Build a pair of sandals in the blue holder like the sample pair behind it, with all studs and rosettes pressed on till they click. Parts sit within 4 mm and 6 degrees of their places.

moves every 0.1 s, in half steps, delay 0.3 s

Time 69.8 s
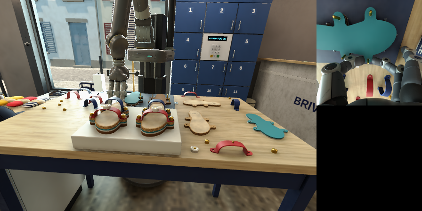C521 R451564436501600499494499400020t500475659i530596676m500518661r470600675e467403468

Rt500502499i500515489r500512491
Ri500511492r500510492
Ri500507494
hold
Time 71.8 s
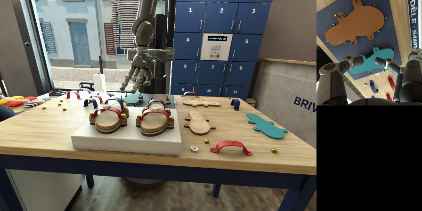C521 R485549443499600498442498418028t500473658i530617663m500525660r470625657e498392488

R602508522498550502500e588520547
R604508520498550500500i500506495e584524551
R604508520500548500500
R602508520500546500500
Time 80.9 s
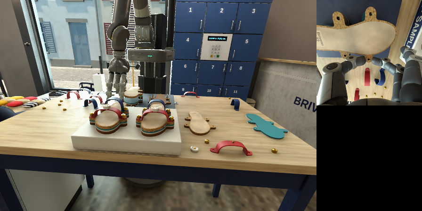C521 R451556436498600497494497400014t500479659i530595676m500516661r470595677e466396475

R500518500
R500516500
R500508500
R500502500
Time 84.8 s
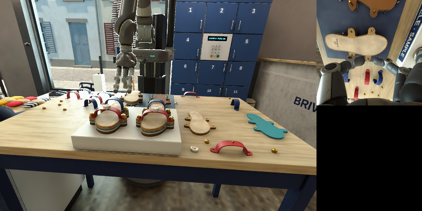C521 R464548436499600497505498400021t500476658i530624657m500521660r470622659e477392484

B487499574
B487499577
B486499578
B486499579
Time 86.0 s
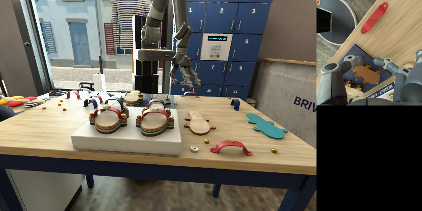C521 R536548467500600497565497424021t500476658i530624657m500521660r470622659e517392513

B496500521
B498500511
R500500498 B503500505
B513500509
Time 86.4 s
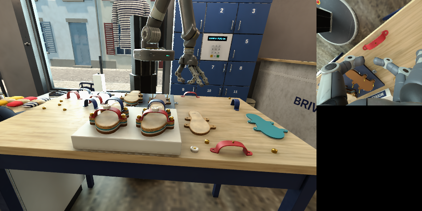C521 R545548477501600497573497432021t500476658i530624657m500521660r470622659e521392519

B527500519
B540501529
B550501536
B556502540
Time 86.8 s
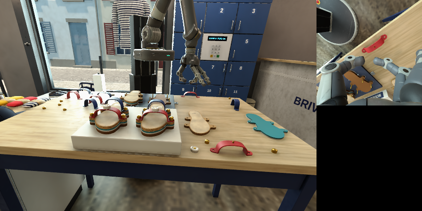C521 R550547476501600497575497434021t500476658i530624657m500521660r470622659e525392516

B559502543
R502500502 B558502542
B552502539
R498500502 B544501533
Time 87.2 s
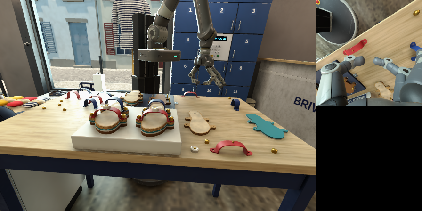C521 R573548466502600497583497444021t500476658i530624657m500521660r470622659e545392502

B533501524
B520500515
R496498500
hold
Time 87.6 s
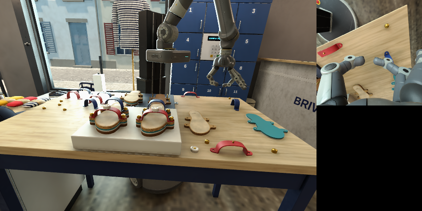C521 R596548459501600498588498453021t500476658i530624657m500521660r470622659e562392493

hold
hold
hold
hold
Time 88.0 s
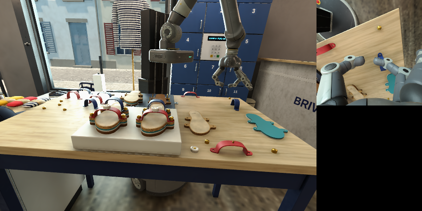C521 R599548458502600498589497455021t500476658i530624657m500521660r470622659e564392492

R503488484500506500500t500499500m500502500
R509480465500512500500t500497500m500504500
R515486439500520500500m500503500
R519496416500528500500
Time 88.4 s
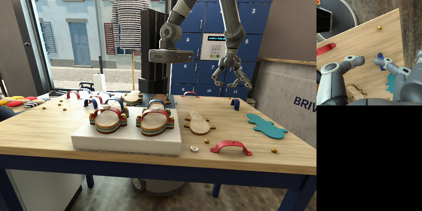C521 R599548458502600498589498454021t500476658i530624657m500521660r470622659e563392492

R524502404500534498500
R524506402500536498500
R522510402500538498500
R524512402498538498500
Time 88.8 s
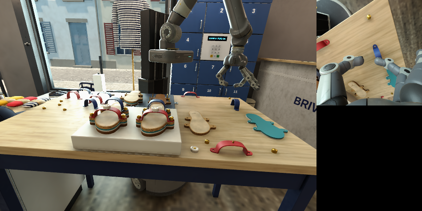C521 R603545443501600497579497439027t500474658i530624657m500524660r470622659e566395486

R524514402498540498500
R524512404498540498500
R524512402498540498500
R524514402498540498500
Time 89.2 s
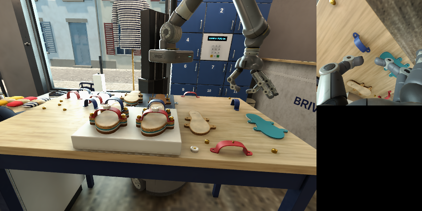C521 R609547421501600497558497418027t500473658i530624657m500524660r470622659e574405476

R524514404498538498500
R524514404498536498500
R524516404498536498500
R524518404498534498500
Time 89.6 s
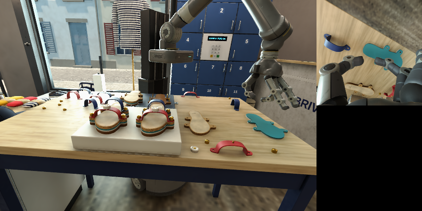C521 R614550399500600497529497404027t500473658i530624657m500524660r470622659e580419467

R521520416498528498500
R517522432496522498500
R509524459496512498500
R505524484498506498500
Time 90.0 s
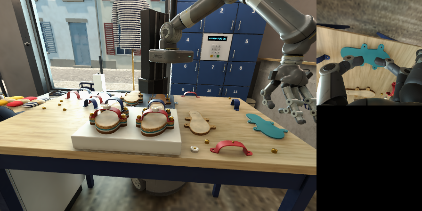C521 R620554378500600496503496400027t500473658i530624657m500524660r470622659e584437456

R502516496
hold
hold
hold
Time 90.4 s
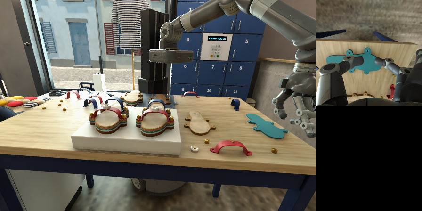C521 R621559370500600496493496400027t500473658i530624657m500524660r470622659e584444452

hold
hold
hold
hold
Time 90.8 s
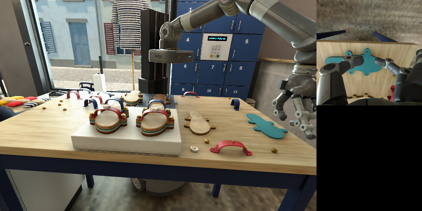C521 R621560370500600495494495400027t500473658i530624657m500524660r470622659e584444452

hold
R502516502
R506532504
R506538504
R504534502
R502524500
R500516500
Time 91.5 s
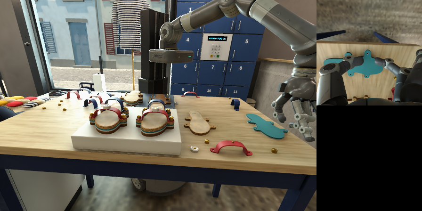C521 R622564370500600495494495400027t500473658i530624657m500524660r470622659e585448452

hold
hold
Rt500506500m500495500r500502498
Rt500507500
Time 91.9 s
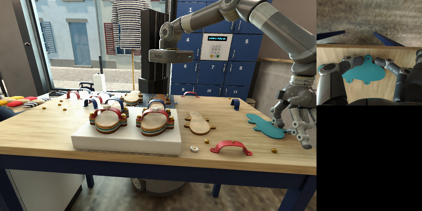C521 R623569370500600495494495400027t500473658i530624657m500524660r470622659e586450451

Rm500495500
Rm500495500
Rt500503500m500495500
Rm500495500
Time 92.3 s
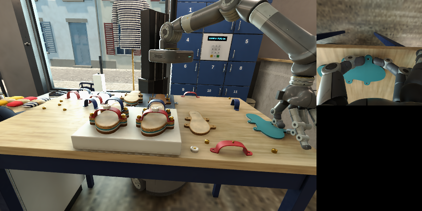C521 R623569371500600495494495400018t500479658i530624657m500520660r470621660e585450451

Rt500501499i500500501m500496498
Rt500506495i500498502m500488492r500500499
Rt500511492i500493506m500480487r500496503
Rt500513492i500491508m500478486r500493505
Rt500515492i500491507m500477486r500494505
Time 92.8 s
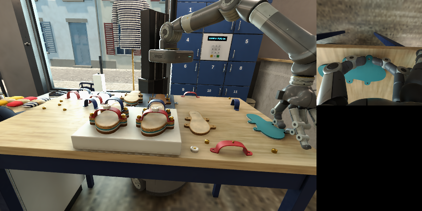C521 R623569371500600495494495400014t500480659i530625656m500517661r470621660e585450451

Ri500494504r500496503
Ri500495504
Ri500495504r500498501
Ri500494504m500476485
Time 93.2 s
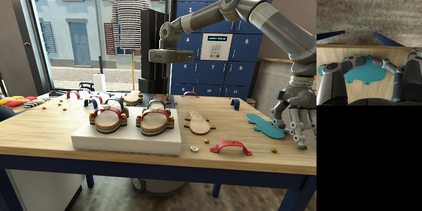C521 R623569371500600495494495400014t500480658i530613667m500517661r470610669e585450451

Ri500498501
R500492500r500496502
R498482502r500495503
R491468507r500495503
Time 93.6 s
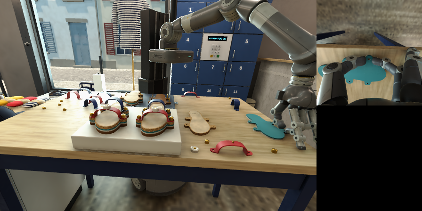C521 R623569371500600495494495400014t500480658i530605672m500517661r470608670e585450451

R481458512r500495503
R462454521
R440458531
R423466540e480424530
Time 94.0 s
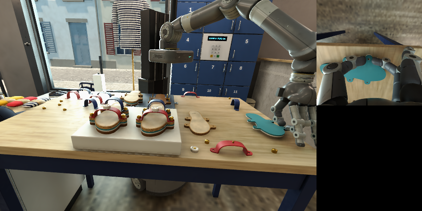C521 R621564372500600495494495400013t500480659i530603674m500516661r470603673e585443453

R411474547e476426530
R410480551e468428525
R408484551502498502500e461434519
R408486551e459442517
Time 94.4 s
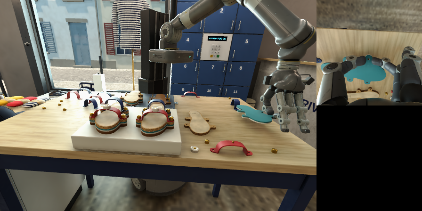C521 R607556379501600494494494400013t500479659i530603674m500516661r470601674e580426459

R408488549
R408488549
R406488550
R406488552
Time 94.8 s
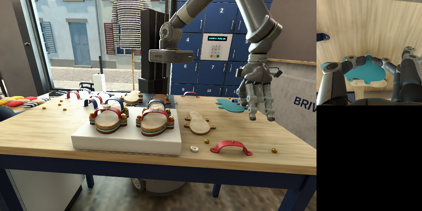C521 R586552391501600495495495400013t500479659i530603674m500516661r470601674e570412463

R408488551
R408488551t500515490m500478487
R408490551
R408490551
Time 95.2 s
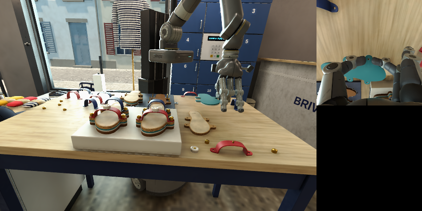C521 R565549402500600495495495400013t500479659i530603674m500516661r470601674e558401467

R408488549
R408490549
R408492551
R408496551
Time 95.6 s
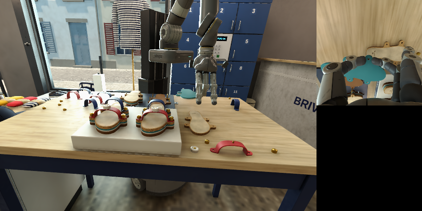C521 R545547413500600495495495400013t500479659i530603674m500516661r470601674e545393470

R410502549
R421512542
R438520533
R462528521
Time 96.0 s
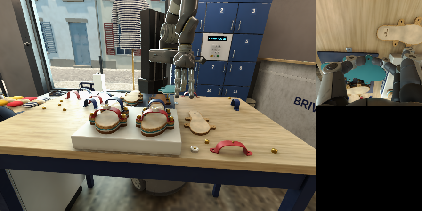C521 R524545425500600495495495400013t500479659i530603674m500516661r470601674e532389473

R483530509
R494520504500498500500
hold
hold
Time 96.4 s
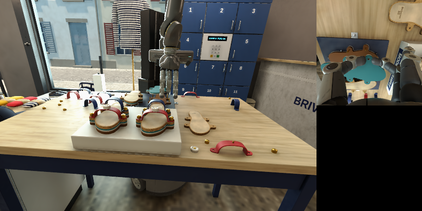C521 R512550431500600495495495400013t500479659i530603674m500516661r470601674e525390469

hold
hold
hold
hold
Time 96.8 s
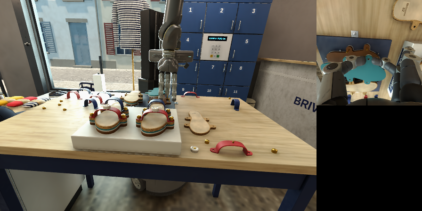C521 R512552431500600495496495400013t500479659i530603674m500516661r470601674e524391468

hold
hold
R512512503508502503500
R523522506514502505500
R520526504510500505500
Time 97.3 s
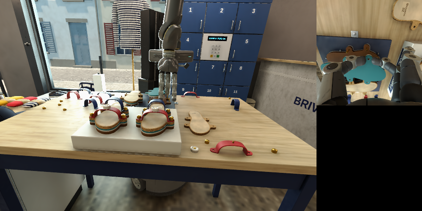C521 R512552431500600495496495400013t500479659i530603674m500516661r470601674e524391468

R508524503504500502500
R498520502
R498518500500500500500
R502518500
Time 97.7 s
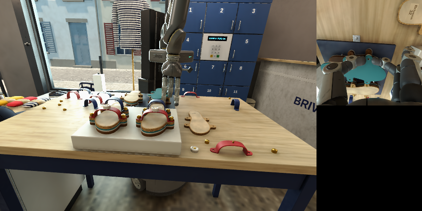C521 R515557432498600502495502400013t500479659i530603674m500516661r470601674e531395462

R500518500
R500518500
R500516500
R500510500
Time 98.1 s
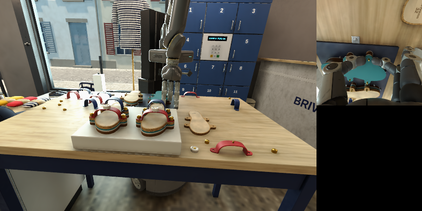C521 R515562432497600502495502400013t500479659i530603674m500516661r470601674e530398458

hold
hold
Rt500508495i500503498m500488494
Rt500499500i500501500m500499500
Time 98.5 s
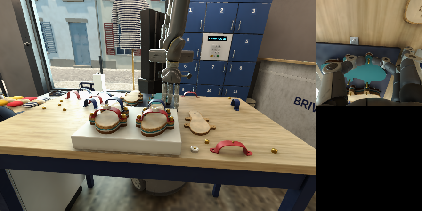C521 R515564432497600502495502400013t500479659i530603674m500516661r470601674e529400456

Rt500498500m500501500
Rt500497500m500503500
Rt500496500m500505500
Ri500502499m500505500r500503498
Rt500499500i500512492m500503500r500513492
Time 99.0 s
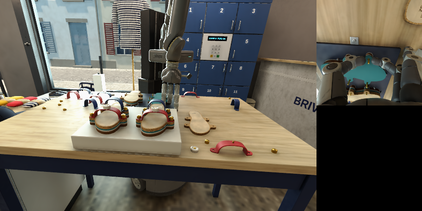C521 R515564432497600502495502400015t500478659i530603674m500517661r470601674e529400456

Rt500501499i500512492r500514491
Ri500515488r500514491
Ri500510492r500510492
Ri500509492r500509493
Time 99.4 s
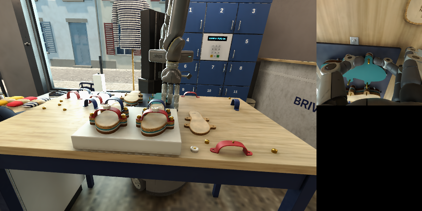C521 R515564432498600502495502400022t500476659i530612668m500521661r470611668e529400456

Ri500509492r500505496
Ri500505496m500500499
R500492500i500505496r500505496
R500480500i500504496
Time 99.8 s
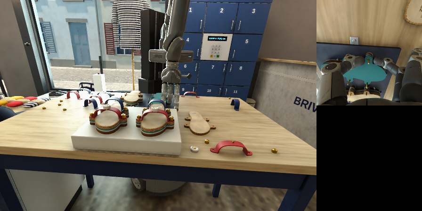C521 R515564432498600502495502400021t500477658i530619662m500521661r470619662e529400456

R500470500t500498500i500502498m500502500r500503497
R500462500i500502498
R504458494i500504496
R509456481r500504497
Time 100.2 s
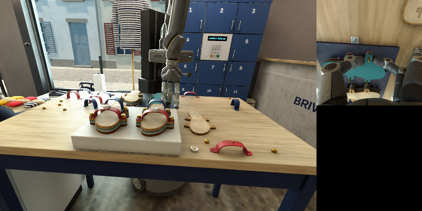C521 R515560432498600502495502400022t500476658i530622659m500522660r470623659e530397459

R515460463
R526468444r500502498
R532478427
R537486413500502500500
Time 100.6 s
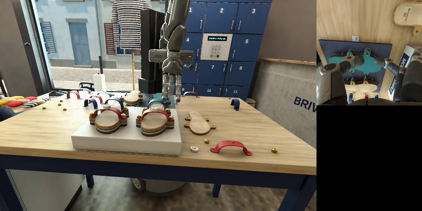C521 R517550428498600502495502400025t500475658i530622659m500523660r470624657e534392467

R541494406e536530469
R543498406e533536465
R543502406498500498500e527538464
R541502406
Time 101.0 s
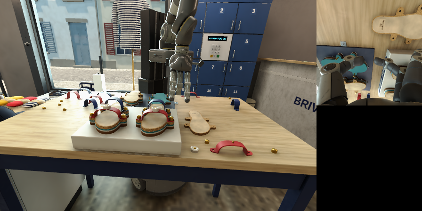C521 R527547407498600503494502400025t500475658i530622659m500523660r470625657e541397463

R541502406
R543504406498500498500
R543504406
R541504406498502498500
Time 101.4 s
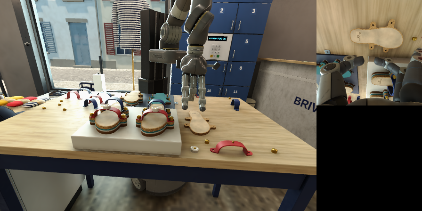C521 R535547389498600502494502400025t500475658i530622659m500523660r470625657e547406454

R541504406
R541504406496500498500
R541504406
R541506406
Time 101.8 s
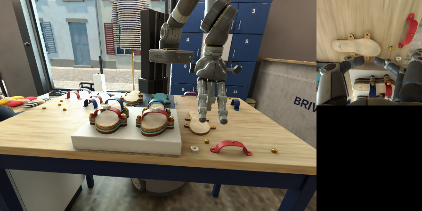C521 R544548368499600502493502400025t500475658i530622659m500523660r470625657e551419445

R539510413
R534514425498502498500
R522518446
R510524473
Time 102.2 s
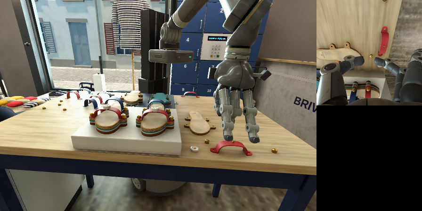C521 R553550347499600502493502400025t500475658i530622659m500523660r470625657e552436435

R503520492
R500508498
hold
R498498500498500500500
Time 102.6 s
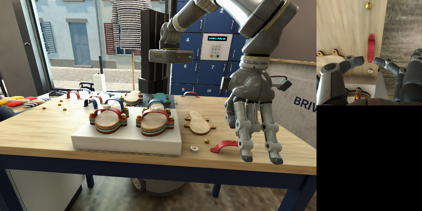C521 R557554340500600501492501400025t500475658i530622659m500523660r470625657e551447430

hold
hold
R500500500
hold
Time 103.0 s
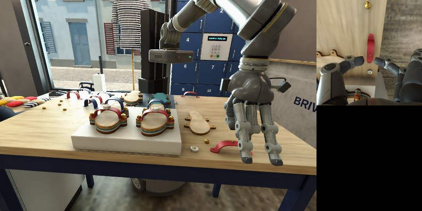C521 R557554340500600500492500400025t500475658i530622659m500523660r470625657e551446431

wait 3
R500516494
R497530490
R497536492500502500500
R500532496
R500524500
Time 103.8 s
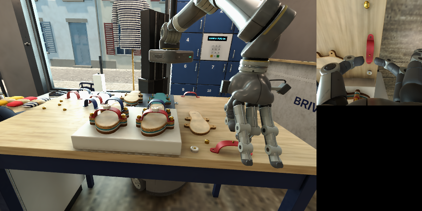C521 R556558339500600500492500400025t500475658i530622659m500523660r470625657e551450429

R500514500
R500506500
hold
hold
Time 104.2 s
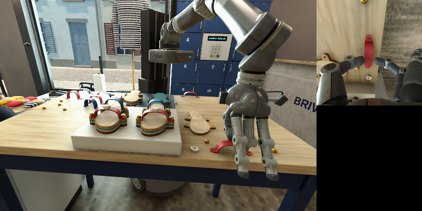C521 R556563338500600500491500400025t500475658i530622659m500523660r470625657e550454428

Rt500504500i500503497m500496500
Rt500505500m500495500
Rm500495500
Rt500504500i500503497m500495500
Rt500499499m500498499
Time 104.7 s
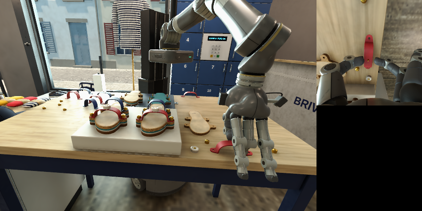C521 R556563338500600500491500400022t500476658i530622660m500522660r470625657e550454428

Rt500501498i500501499m500495497r500496503
Ri500499501r500493506
Rt500503499i500497502m500495498r500493506
Ri500497502r500492506
Rt500504499i500496503r500492506
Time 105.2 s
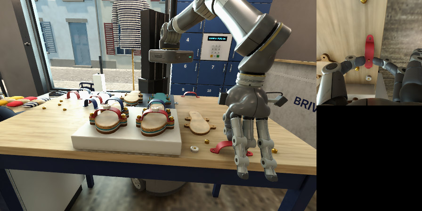C521 R556563338500600500491500400017t500478657i530620661m500518659r470622659e550453428

Ri500492506m500494498r500492506
R500500500t500505498m500493497r500492505
R500492500i500492505r500492505
R500484502i500494504m500492497r500492505
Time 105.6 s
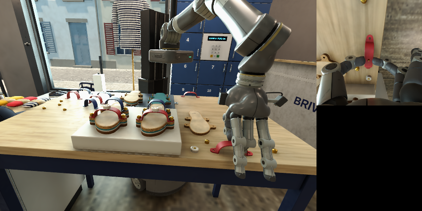C521 R556563338500600500491500400016t500478658i530616664m500518660r470613666e550453428

R499468510i500494504r500492505
R494456521i500494504
R487454541i500496502r500496502
R481460564
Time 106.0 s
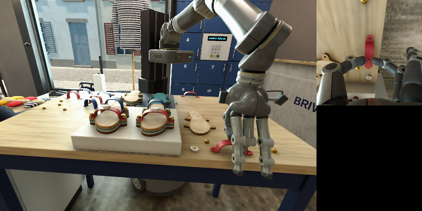C521 R556561339500600500491500400016t500478658i530607671m500518660r470604672e551450429

R474468582
R471476593i500498501r500498500
R470484599502498500500i500497502e504420550
R470488599i500496502r500497501
